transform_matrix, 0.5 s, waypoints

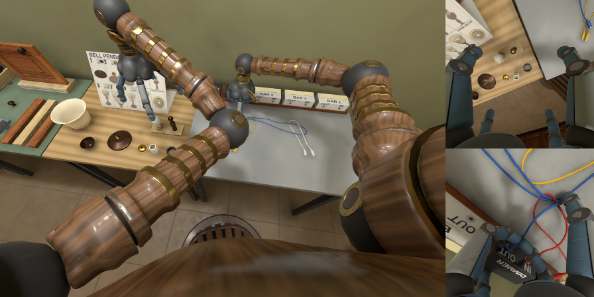R 774 -234 39, 16 -5 -99, 32 95 1, 1, tips 0 -10 163, 117 0 177, 1 11 163, -121 0 174. L 656 166 287, 0 0 -100, 0 -100 0, 195, tips 0 110 179, 110 0 179, 0 -110 179, -110 0 179. Base. Camera 100 -14 800, 47 -8 -88, -18 -98 0
right matrix: -0.934 0.318 0.161 0.774 0.315 0.948 -0.048 -0.234 -0.168 0.006 -0.986 0.039; gripper: 0.001; thumb: 0.000 -0.010 0.163; index: 0.117 0.000 0.177; middle: 0.001 0.011 0.163; ring: -0.121 0.000 0.174
left matrix: 1.000 0.000 -0.002 0.656 0.000 -1.000 0.002 0.166 -0.002 -0.002 -1.000 0.287; gripper: 0.195; thumb: 0.000 0.110 0.179; index: 0.110 0.000 0.179; middle: 0.000 -0.110 0.179; ring: -0.110 0.000 0.179
base: 0.000 0.000 0.000

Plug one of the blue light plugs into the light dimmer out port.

right matrix: -0.936 0.316 0.156 0.770 0.312 0.949 -0.046 -0.232 -0.162 0.005 -0.987 0.040; thumb: 0.000 -0.005 0.160; index: 0.116 0.000 0.177; middle: 0.000 0.004 0.158; ring: -0.116 0.000 0.177
left matrix: 1.000 0.000 -0.001 0.656 0.000 -1.000 0.000 0.166 -0.001 0.000 -1.000 0.287
